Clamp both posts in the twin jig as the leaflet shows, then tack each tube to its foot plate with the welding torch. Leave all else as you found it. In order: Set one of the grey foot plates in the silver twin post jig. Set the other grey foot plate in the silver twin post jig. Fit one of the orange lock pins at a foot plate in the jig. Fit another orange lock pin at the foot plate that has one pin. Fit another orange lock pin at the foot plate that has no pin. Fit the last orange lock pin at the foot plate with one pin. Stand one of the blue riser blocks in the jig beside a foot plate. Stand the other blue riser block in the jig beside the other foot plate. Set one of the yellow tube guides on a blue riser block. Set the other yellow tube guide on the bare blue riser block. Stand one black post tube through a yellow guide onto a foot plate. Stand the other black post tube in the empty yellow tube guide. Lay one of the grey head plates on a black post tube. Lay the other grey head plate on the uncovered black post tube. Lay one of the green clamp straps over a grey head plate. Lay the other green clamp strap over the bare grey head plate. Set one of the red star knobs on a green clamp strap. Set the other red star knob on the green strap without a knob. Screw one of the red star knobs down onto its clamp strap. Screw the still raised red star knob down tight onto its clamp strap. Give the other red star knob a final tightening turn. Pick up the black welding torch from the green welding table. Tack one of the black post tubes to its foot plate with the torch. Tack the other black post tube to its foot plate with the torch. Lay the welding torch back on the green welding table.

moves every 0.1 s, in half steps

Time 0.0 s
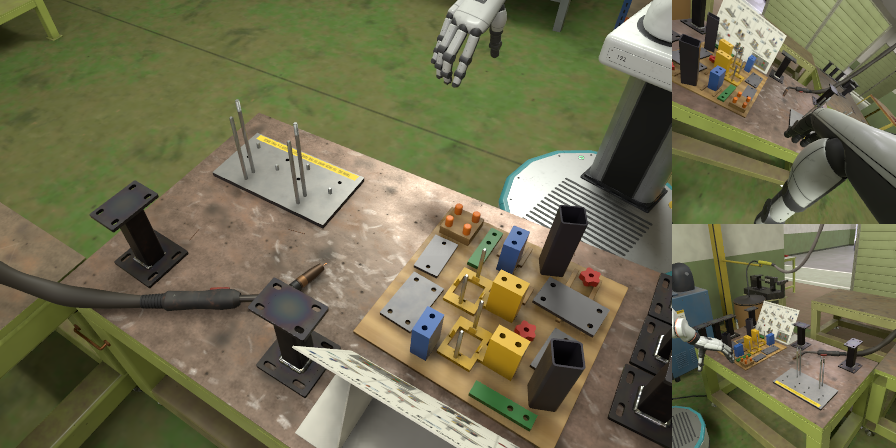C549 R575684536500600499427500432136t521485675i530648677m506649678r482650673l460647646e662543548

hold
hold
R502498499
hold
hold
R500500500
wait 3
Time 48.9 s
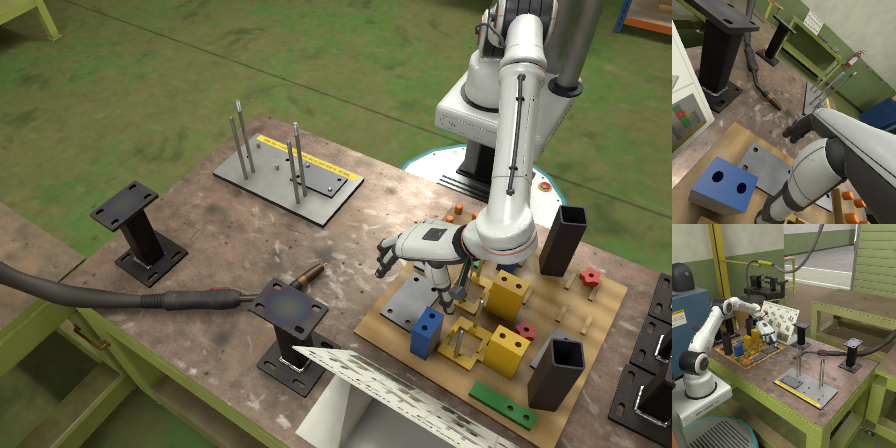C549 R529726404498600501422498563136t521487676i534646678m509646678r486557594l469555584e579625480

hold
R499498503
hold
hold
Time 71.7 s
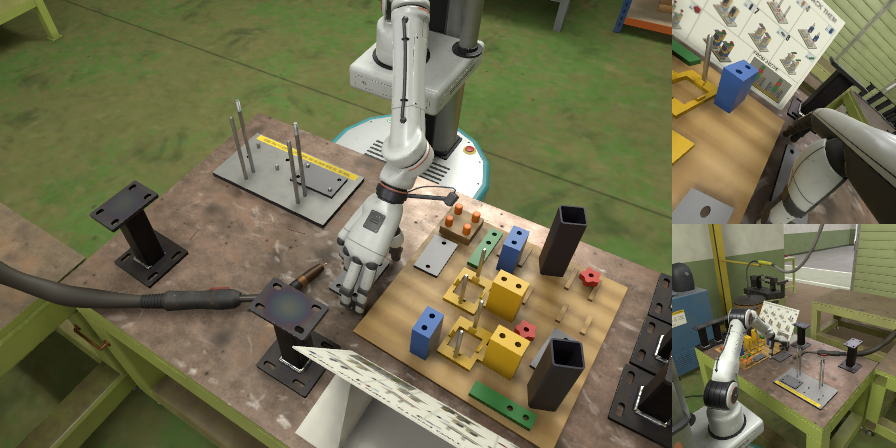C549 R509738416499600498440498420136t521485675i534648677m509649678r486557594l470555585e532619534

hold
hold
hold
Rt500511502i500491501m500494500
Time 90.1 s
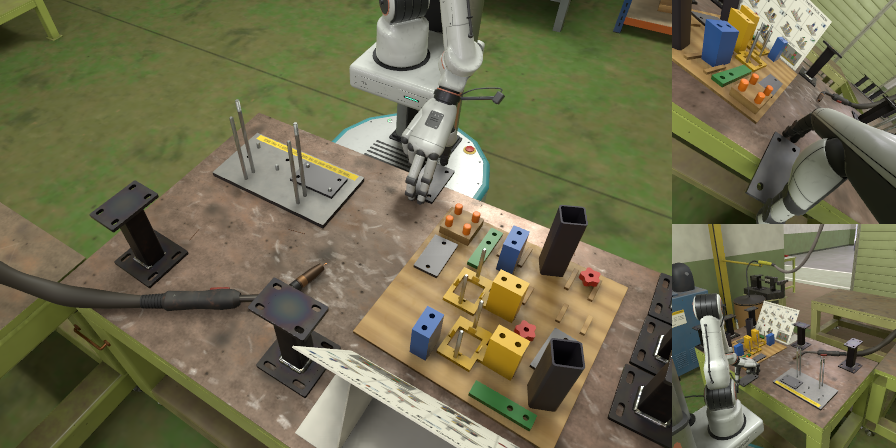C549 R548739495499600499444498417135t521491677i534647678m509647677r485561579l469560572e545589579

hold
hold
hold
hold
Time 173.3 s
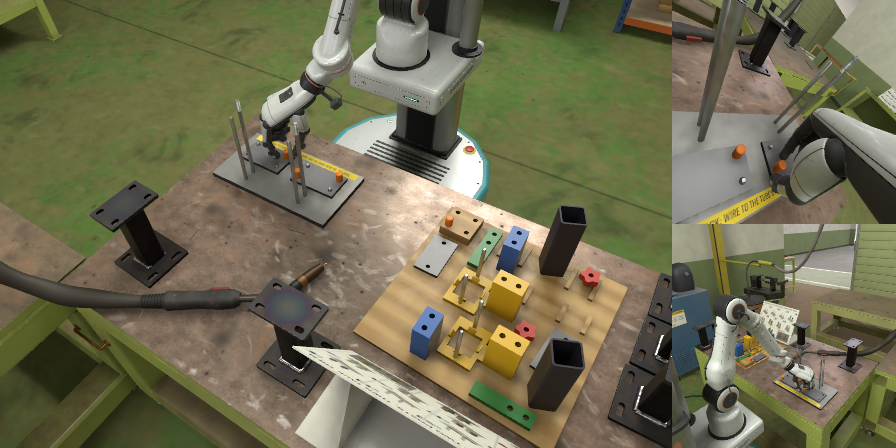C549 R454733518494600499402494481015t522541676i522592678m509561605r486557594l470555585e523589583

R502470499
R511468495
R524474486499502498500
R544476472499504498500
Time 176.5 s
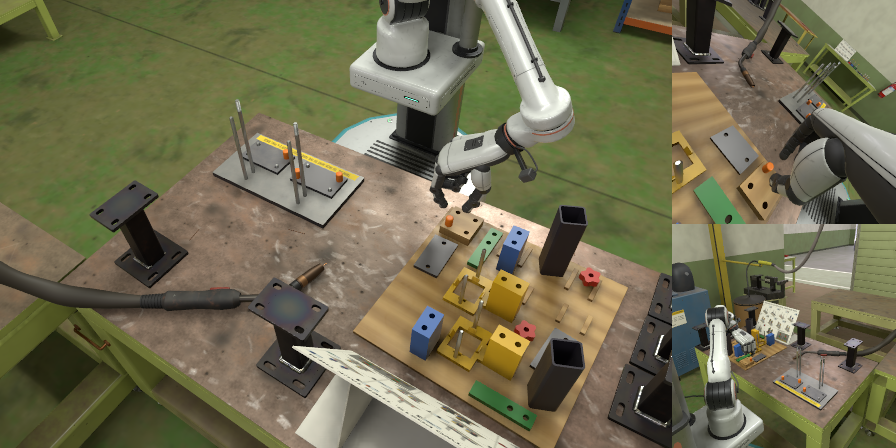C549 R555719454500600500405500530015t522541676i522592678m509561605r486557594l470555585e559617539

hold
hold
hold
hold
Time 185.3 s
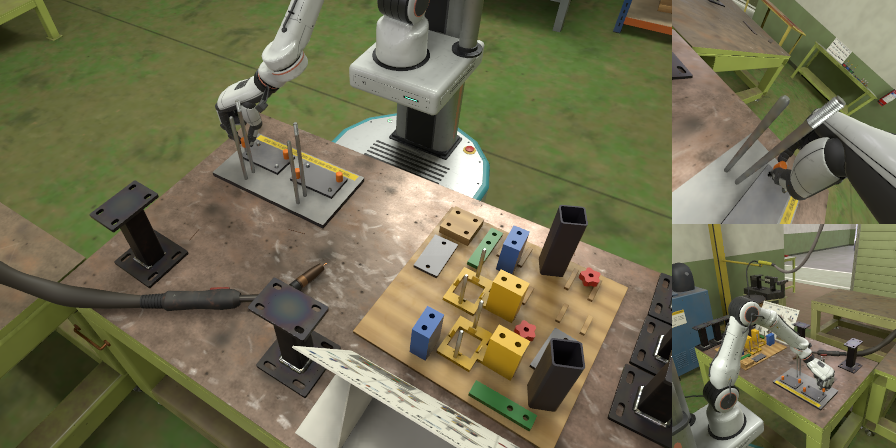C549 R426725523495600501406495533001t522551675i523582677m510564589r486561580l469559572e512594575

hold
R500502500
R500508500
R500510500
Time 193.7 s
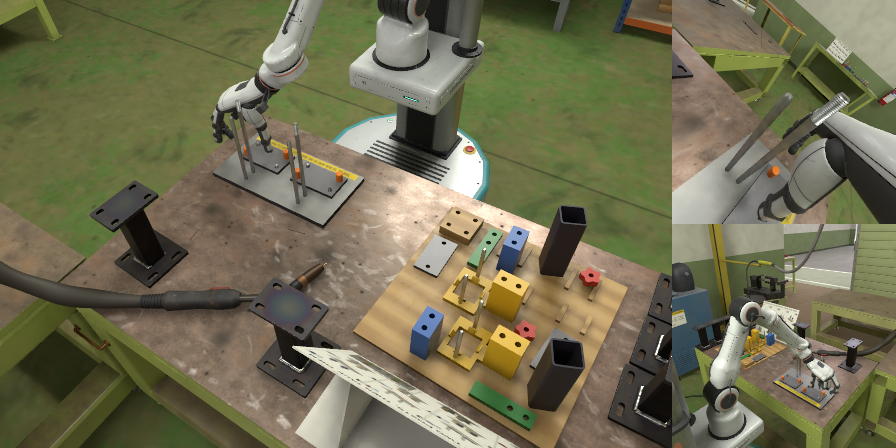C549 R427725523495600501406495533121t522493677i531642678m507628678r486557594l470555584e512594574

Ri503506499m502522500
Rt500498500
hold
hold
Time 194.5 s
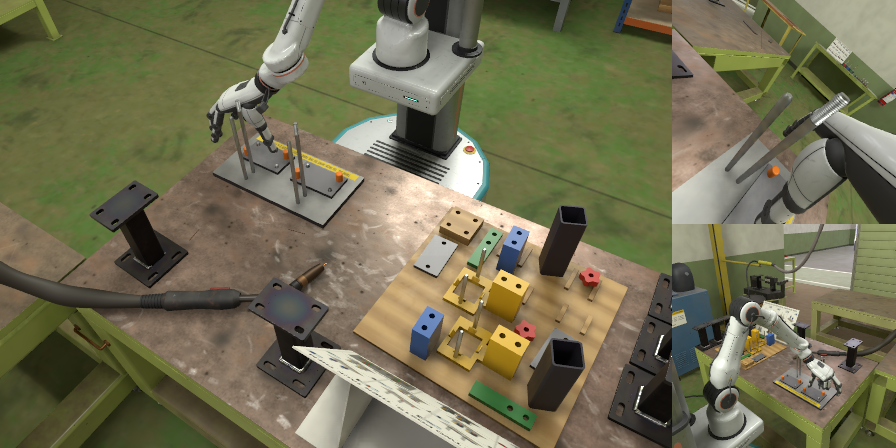C549 R427725523495600501406495533136t521484675i534648677m509649678r486557594l470555584e512594574

hold
hold
hold
hold
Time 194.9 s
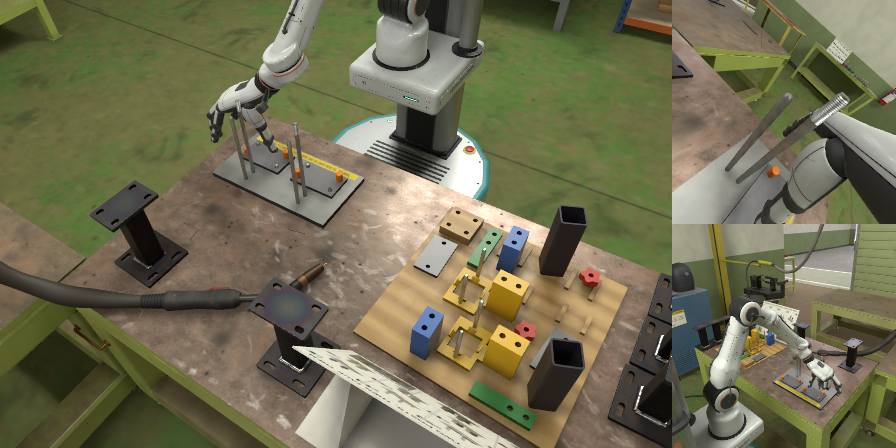C549 R427725523495600501406495533136t521484675i534648677m509649678r486557594l470555584e512594574

hold
hold
hold
hold
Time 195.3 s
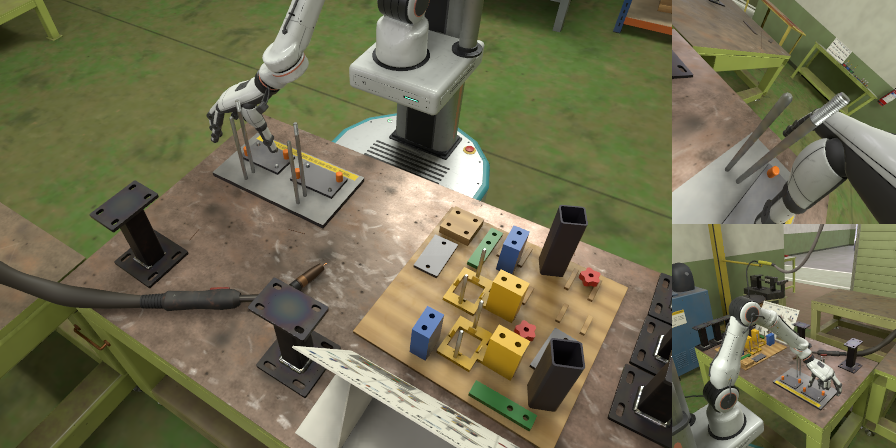C549 R427725523495600501406495533136t521484675i534648677m509649678r486557594l470555584e512594574

hold
hold
hold
hold
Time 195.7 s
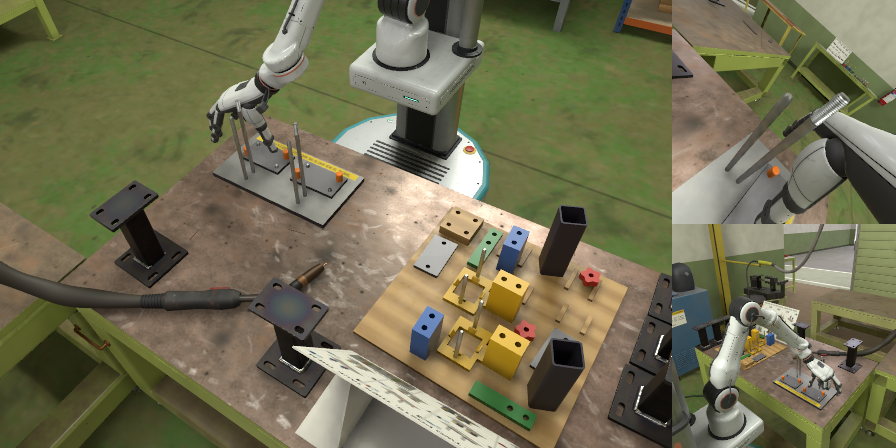C549 R427725523495600501406495533136t521484675i534648677m509649678r486557594l470555584e512594574

hold
hold
R514486497t500507502i500498501m500497500
R530470494t500513501i500492501m500491500
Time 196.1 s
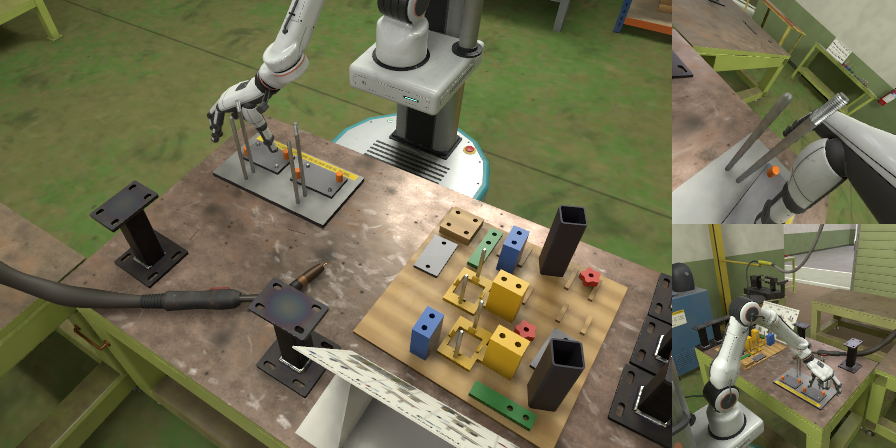C549 R427725523495600501406495533136t521485675i534648677m509649678r486557594l470555584e512594575

R548452490498502501500t500515501i500488501m500488500
R560442486t500511500i500489500m500488500
R568432480498502501500t500510500i500490500m500488500
R574426475t500512500i500490500m500488500
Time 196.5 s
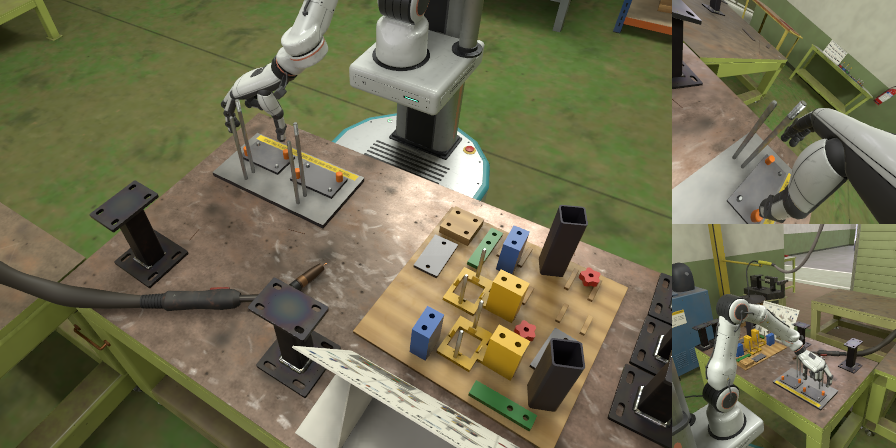C549 R438714520494600500406494534112t521501677i533634678m509635678r486557594l470555584e522589582

R575428472497500499500t500512500i500489500m500488500
R573428467497496499500t500510500i500490500m500488500
R569428459498494501500t500508500i500490500m500489500
R567428451498492501500t500502500i500496500m500495500
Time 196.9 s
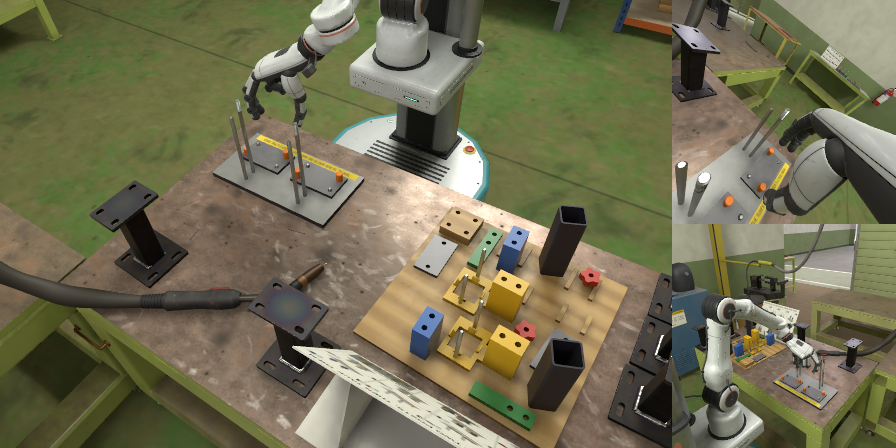C549 R455697512491600497406493533081t521516677i533619678m509618678r486557594l470555584e531586590

R562432445496488502500t500502500i500496500m500496500
R556434437496486502500i500499500
R552438428497482504500t501512499i500494499m500493499r500500497l500500498
R546442422495478504500t500500499i500500499m500499500r500500499l500500501
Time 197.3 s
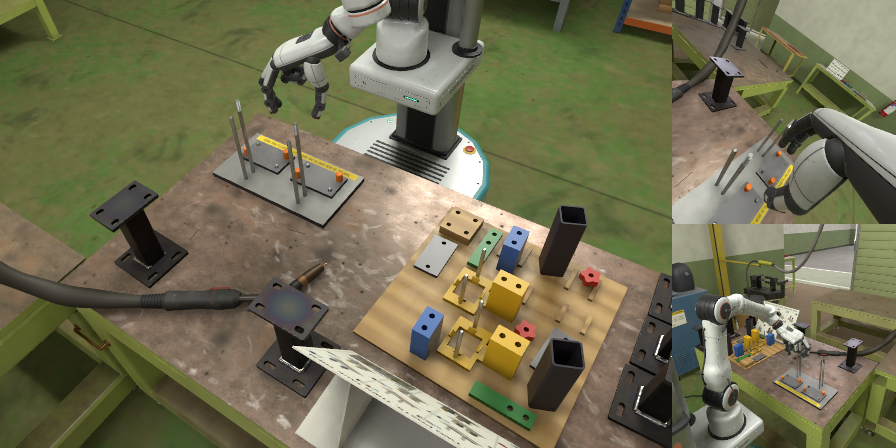C549 R467684501489599495404490525075t521518677i533616678m509614678r486557594l470555584e534586592

R543448419495478503500t500498500i500499500m500501500r500500501l500500501
R541456415496476500500
R541476411495472494500r500500501
R542496408492470488500
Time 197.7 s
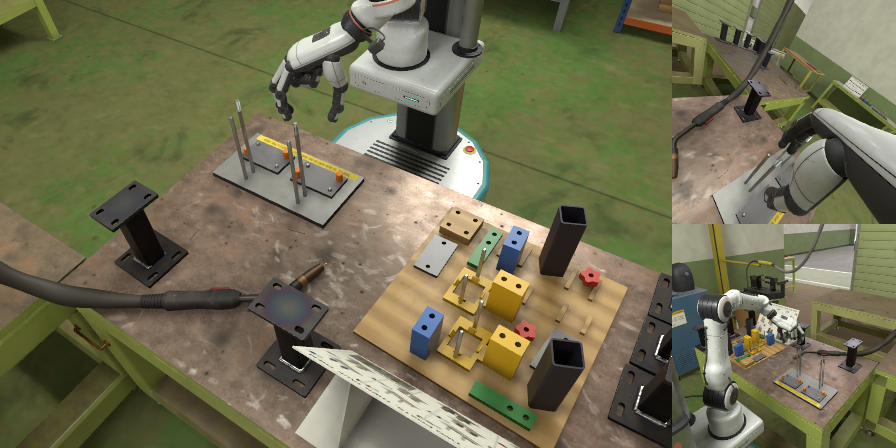C549 R478673480489599490401490506074t521518677i533614678m509614678r486557594l470555585e534587587

R544512407491468487500
R544520409491468487500
R544526407490468489500
R543526410490470489500
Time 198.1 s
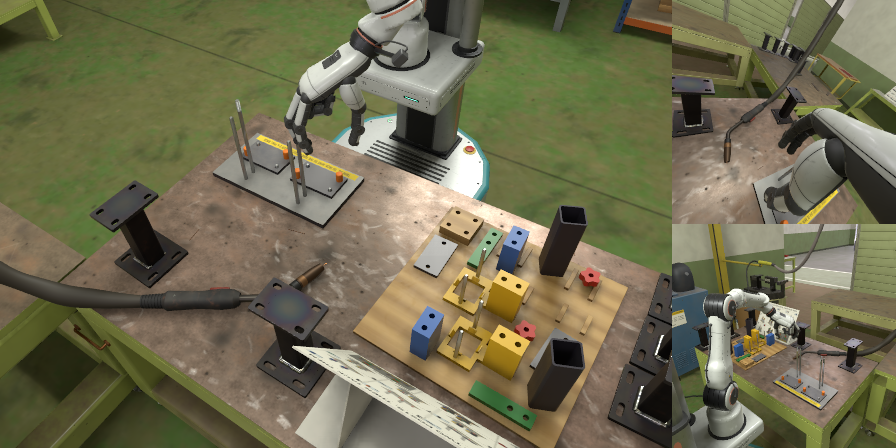C549 R488678460501599485402498483074t521518677i533614678m509614678r486557594l470555585e533589578

R544528409488470490500
R544530409488472493500
R544532412488474493500
R544532412488474493500
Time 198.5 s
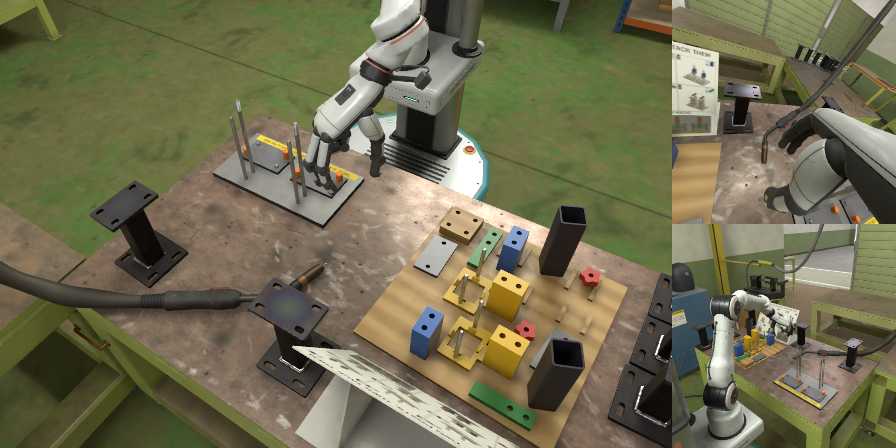C549 R499684439510598481407502463074t521518677i533614678m509614678r486557594l470555585e533593567

R542532413488474495500
R543532410488474495500
R541532411488476495500
R541532411487476495500
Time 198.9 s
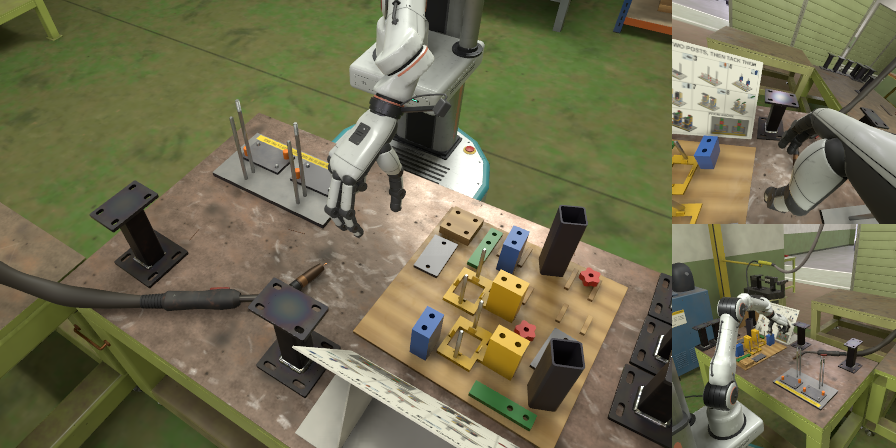C549 R508690422517596478415503447074t521518677i533614678m509614678r486557594l470555585e532600554

R543534410487476495500
R544534412488476495500
R541536411488476495500
R541536411488476495500
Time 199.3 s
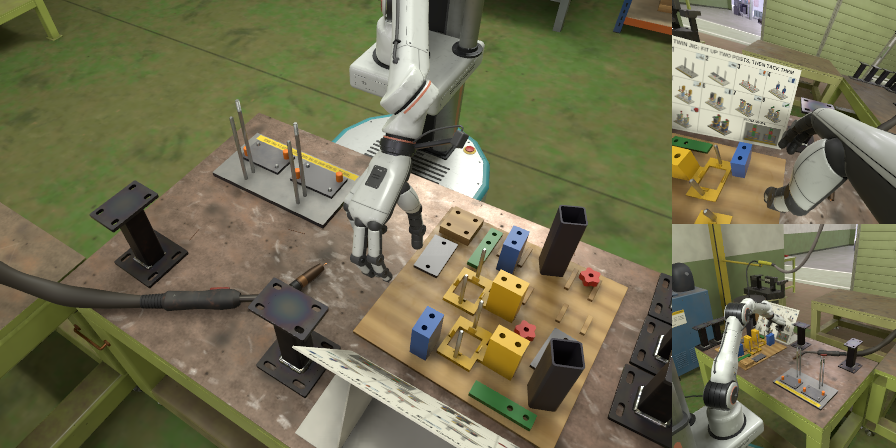C549 R520699400525594477428502430074t521518677i533614678m509614678r486557594l470555585e532612541

R538534414490478494500
R535532421491480495500
R530530434492484497500
R523528451492488497500
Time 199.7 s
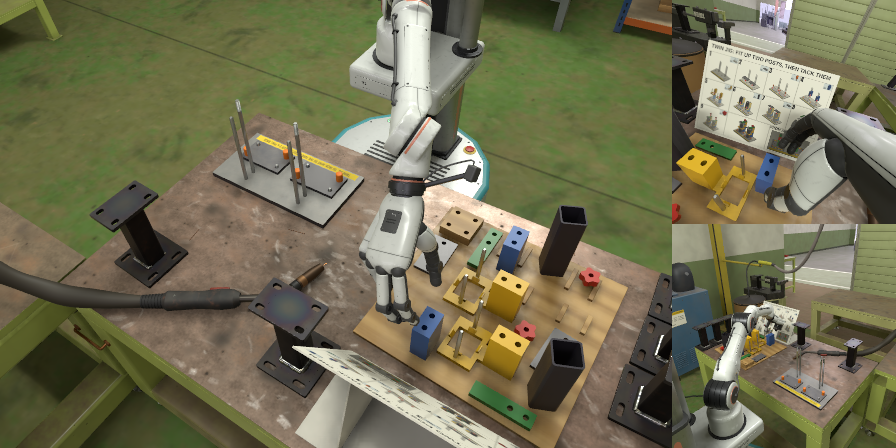C549 R529706383532592478440502420074t521518677i533614678m509614678r486557594l470555585e532629528

R511524472492494497500
R502522490495498498500
R497512499
hold
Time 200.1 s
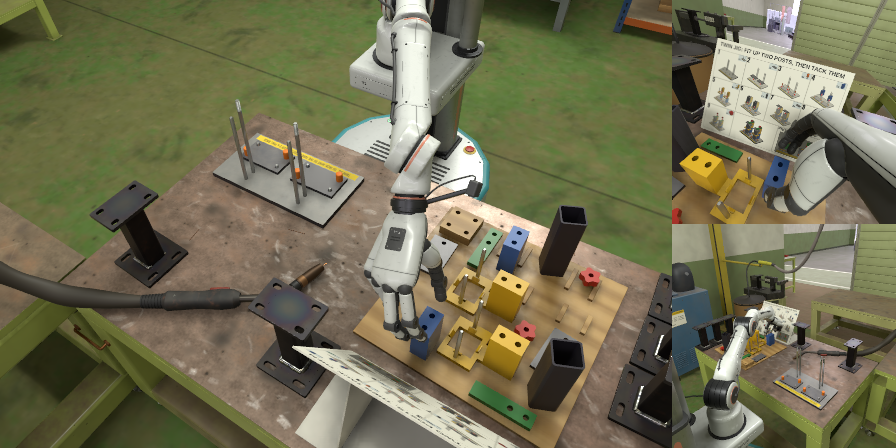C549 R531711379533591477443500418074t521518677i533614678m509614678r486557594l470555585e531634525

R499498503
hold
hold
hold
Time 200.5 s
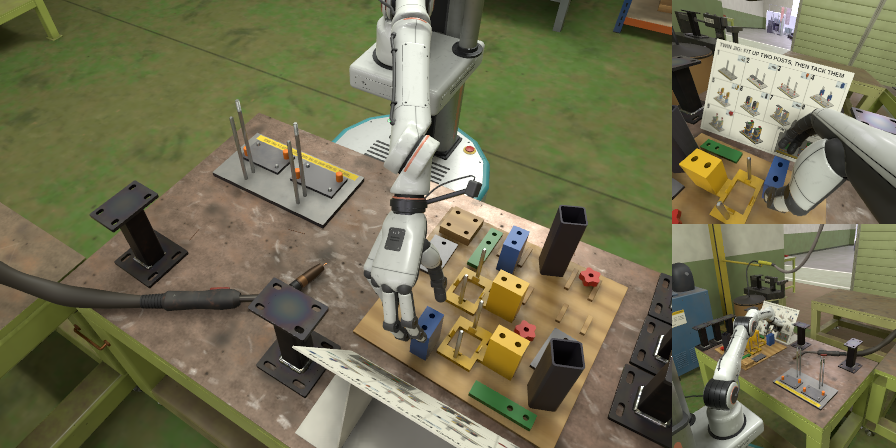C549 R531711379533591476442500418074t521518677i533614678m509614678r486557594l470555585e531634525

hold
R501514502
R500528500
R500536500
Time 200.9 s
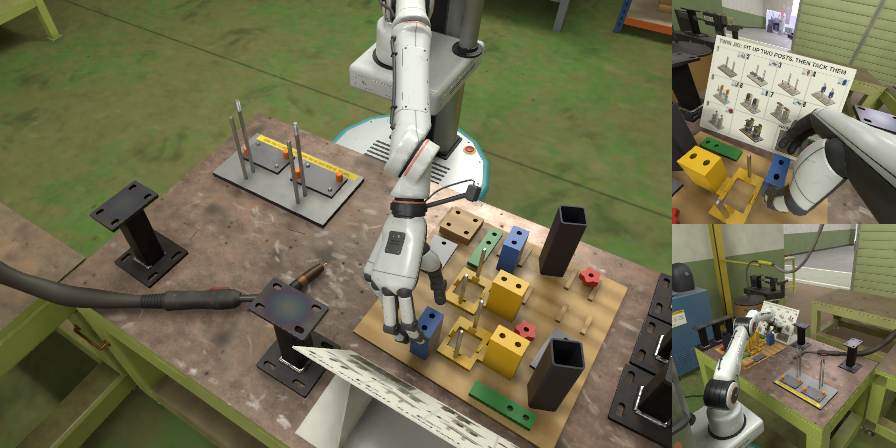C549 R531713379533591477443500418074t521518677i533614678m509614678r486557594l470555585e531635524

R499528503497502499500
R500526504
R501520502
R501512502500500500500
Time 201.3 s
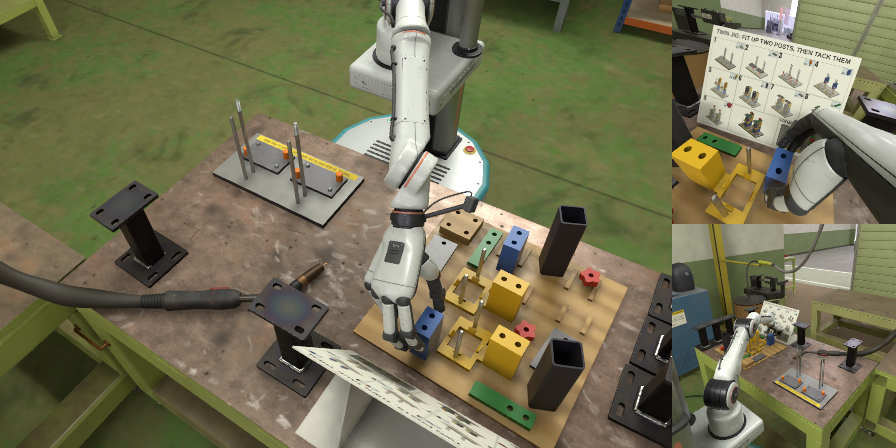C549 R531720379534591476442500419074t521518677i533614678m509614678r486557594l470555585e531637524

hold
hold
hold
hold
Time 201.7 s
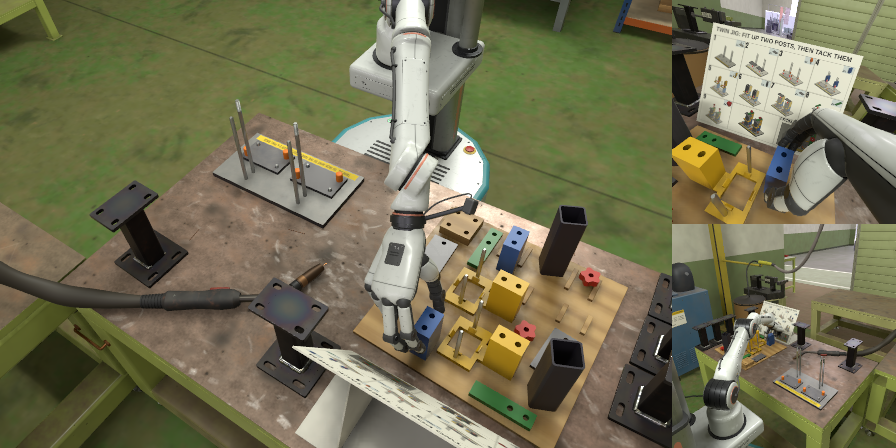C549 R531721379534591476442500419074t521518677i533614678m509614678r486557594l470555585e531637523

R499496503
R497496504
hold
hold
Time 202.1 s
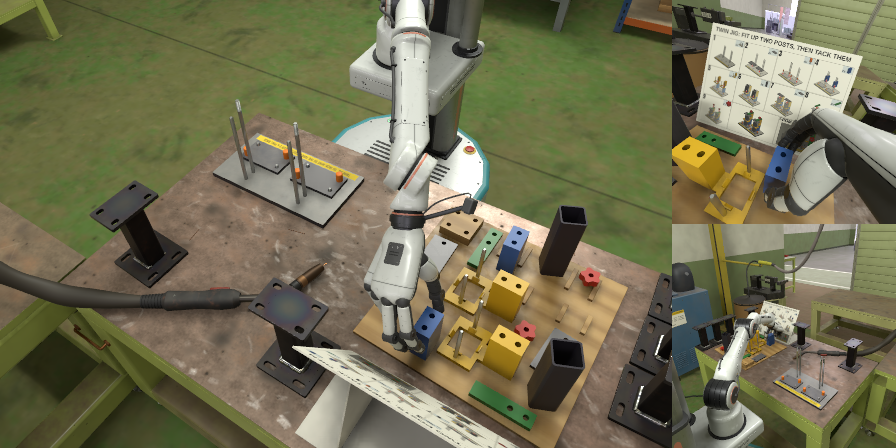C549 R530721379534591476442500419074t521518677i533614678m509614678r486557594l470555585e531637524

hold
Rt500505500i500496500m500496500
Rt500510500i500490500m500490500
Rt500512500i500488500m500488500
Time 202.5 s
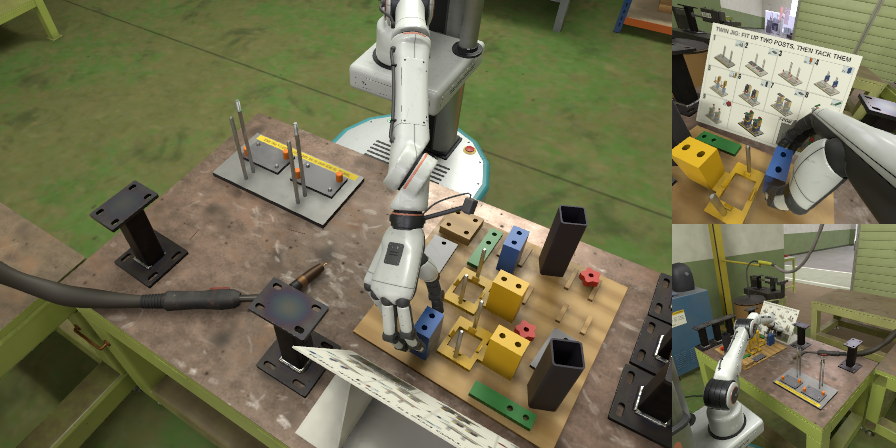C549 R530721379534591476442500419065t521523677i533610678m508609678r486557594l470555585e531637524

Rt500501500i500499500m500499500
Rt501513498i500496499m500496499r500500497l501500498
Rt502529493i499488497m500489496r500500496l501500496
Rt503542488i498480496m500481494r500500496
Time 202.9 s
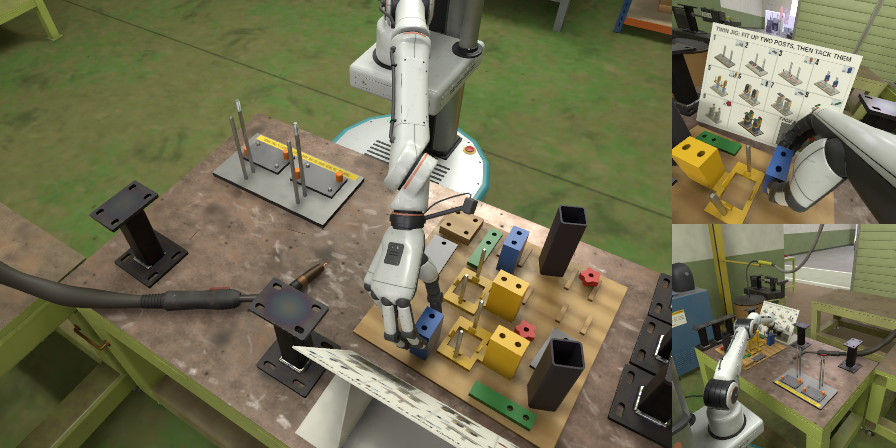C549 R531721379534591476442500419055t522529676i533605678m509605677r486557592l470556583e531637524

Rt503539489i498481496r500500496l501501496
R498490501t503540488i498478495m499479493r500500496l501501496
R498476501t504540488r500500496
R499464503m499479494r500501496l500501497
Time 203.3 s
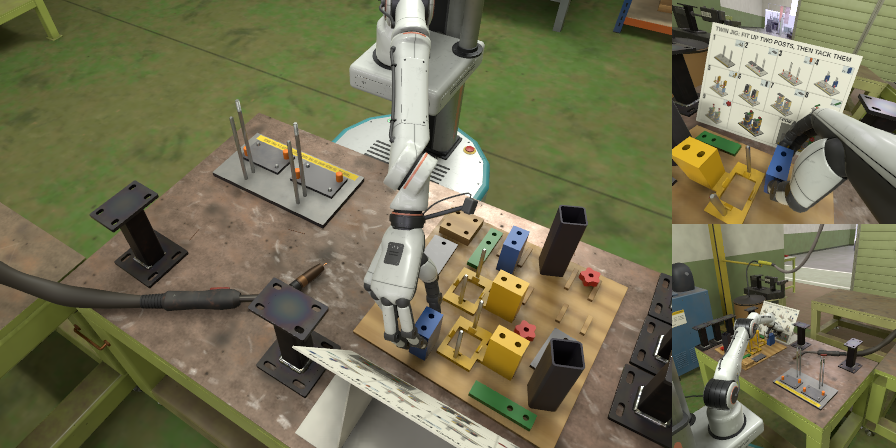C549 R530721379534591476442500419053t521530676i533604678m508605677r486557587l470557578e531637524

R501460502t504538489i498480496m500480494r500501496l500501497
R499470503t504537490m500481495r499501496l500501497
R499482503t504535491i499482497m500482495r499501496l500501497
Rt504533491i499483496m499483495
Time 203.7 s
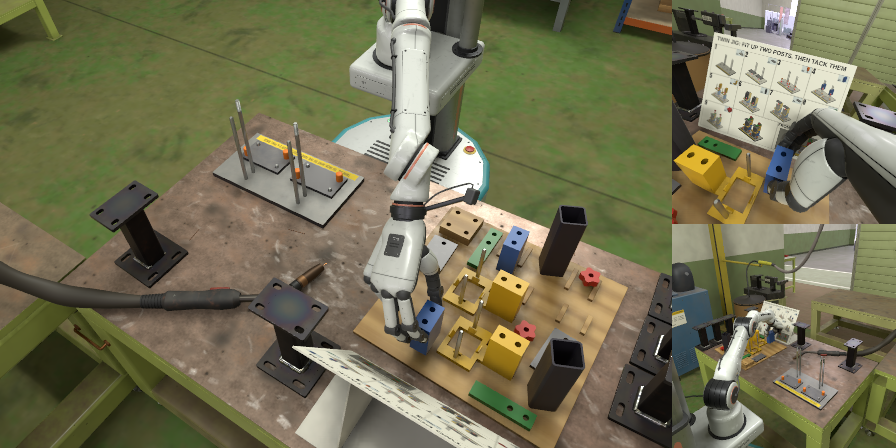C549 R530715379533591476442500419053t521530676i533604678m509605678r486558582l470558574e531635525

Rt503531492i499484496m499484495r500502498l500501498
Rt503529493i498485497m499485496r500502499
Rt503528493r500502499l500501499
Rr499502499
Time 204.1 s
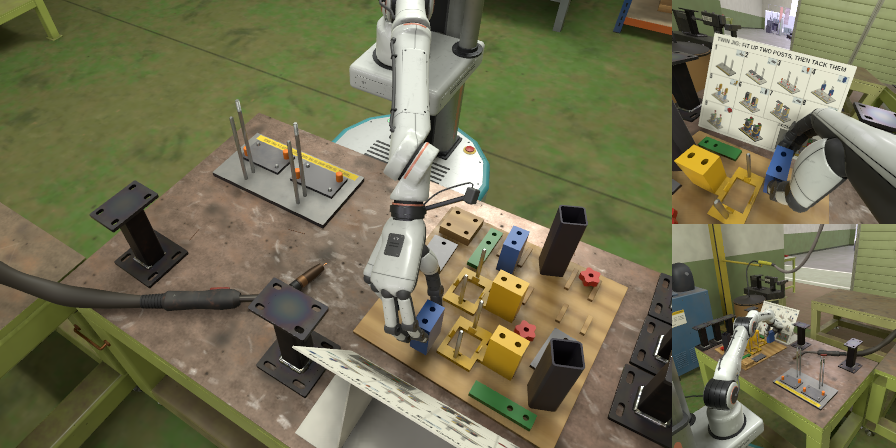C549 R530715379533591476442500419054t521529676i533604678m509605678r486560580l469559572e531635525

hold
Rt503531493i499484497m500484495
Rt504532492i499483497m500483495
hold
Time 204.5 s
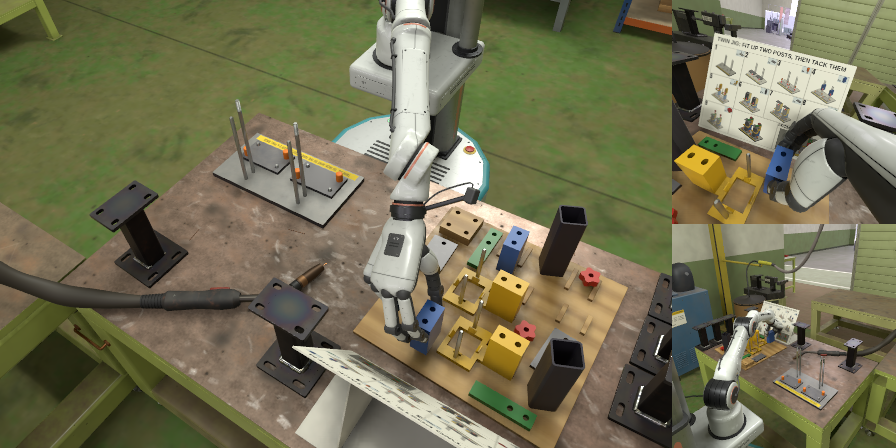C549 R530715379534591476442500419054t521529676i534604678m509605678r485561579l469560572e531635525

hold
Rt503532492m499484495
hold
Rt503531492i498484496m499485495
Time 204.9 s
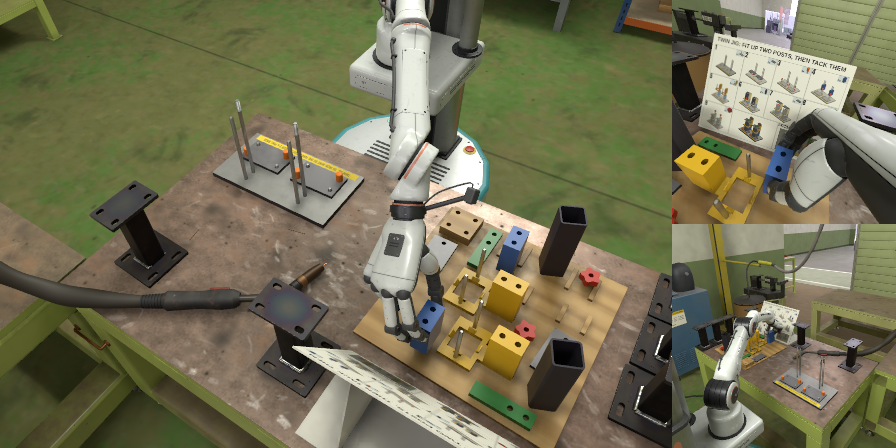C549 R530715379533591476442500419054t522529676i534604678m509604678r485561579l469560572e531635525

hold
hold
Rt503532492m500484495
Rt503534491i499483496
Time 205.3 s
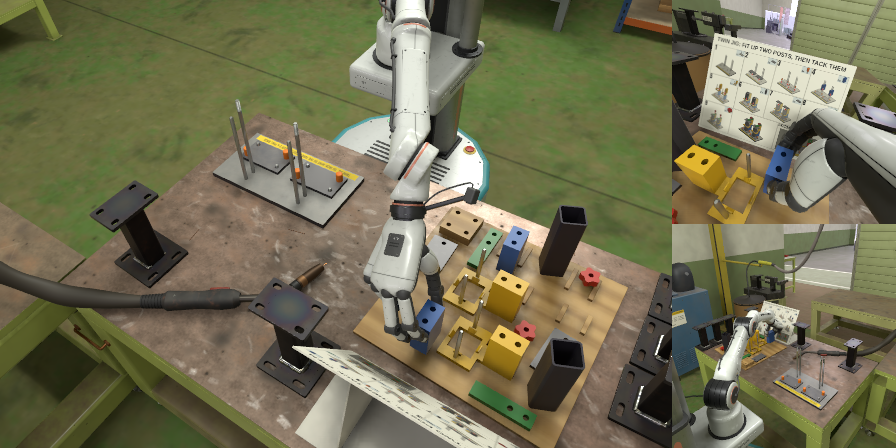C549 R530715379533591476442500419054t522529676i533604678m508604678r485561579l469560572e531635525

hold
hold
hold
hold
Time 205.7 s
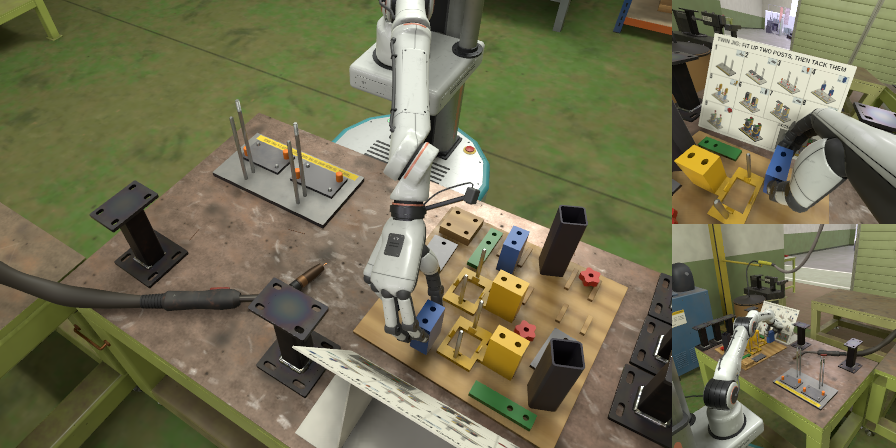C549 R530715379533591476442500419054t522529676i534604678m509604678r485561579l469560572e531635525

hold
hold
R489486514
R474476528t504533492i498484497
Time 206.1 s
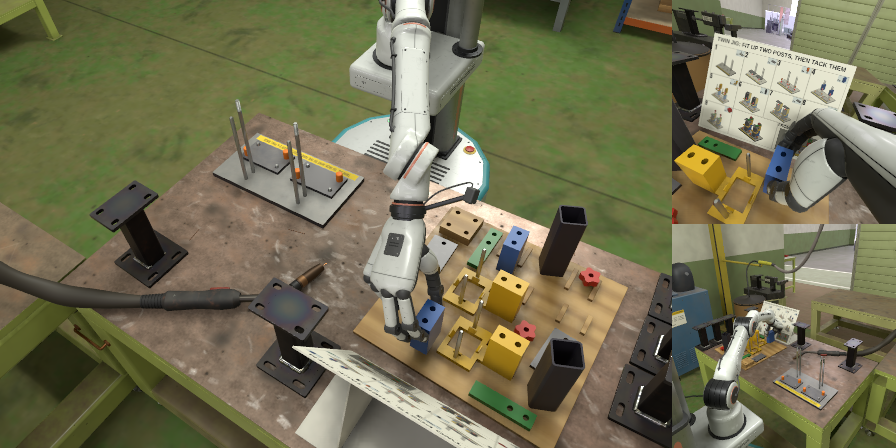C549 R530715380533591476442500419054t522529676i534604678m509604678r485561579l469560572e531633525

R457462544502500499500
R449458554
R442452564
R436448569
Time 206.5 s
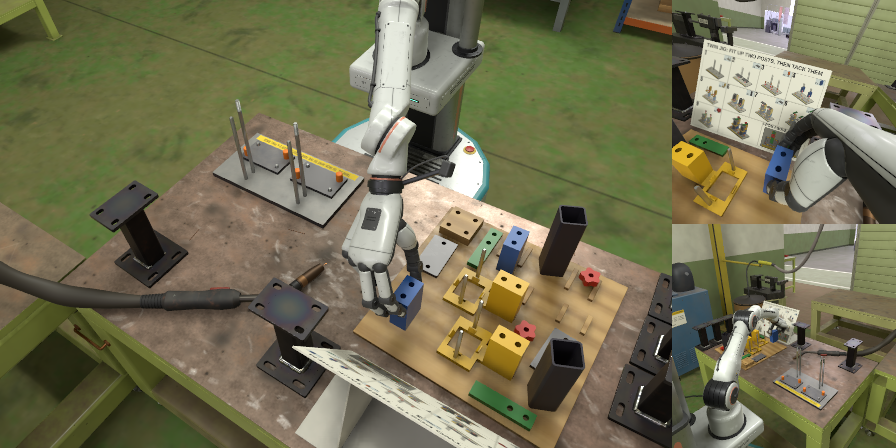C549 R519707390534591476442500419054t522529676i533604678m509604678r485561579l469560572e527621533

R435446572t503532492
R433448573
R435450572
R435450572
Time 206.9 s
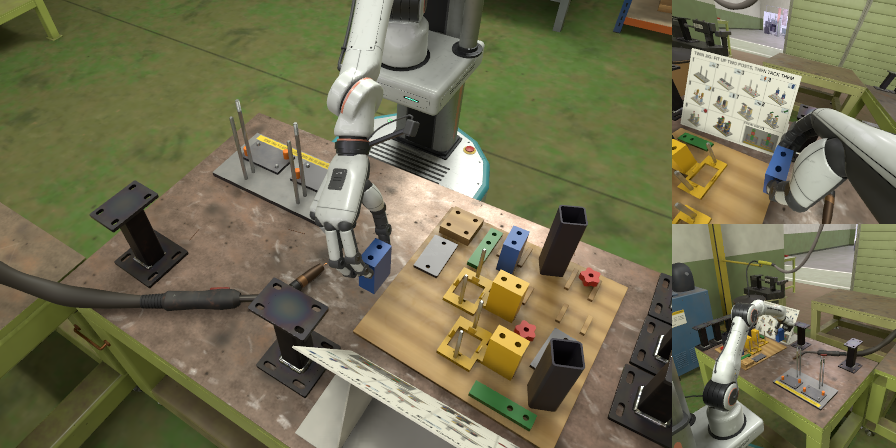C549 R505697405533591475442500419054t522529676i533604678m509604678r485561579l469560572e522609546

R436450574503498501500
R437450576
R437452576
R437452576
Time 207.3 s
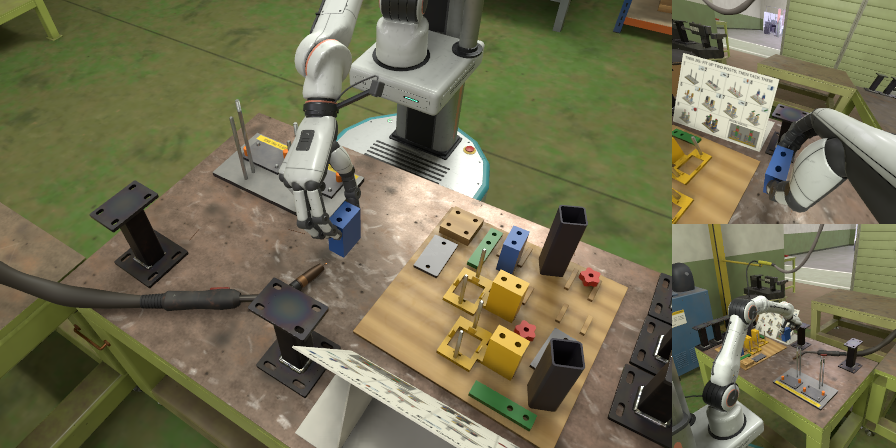C549 R491687421533591476442499419054t522529676i533604678m509604678r485561579l469560572e520600558

R438454577502498499500
R437456580
R438460582
R441464585
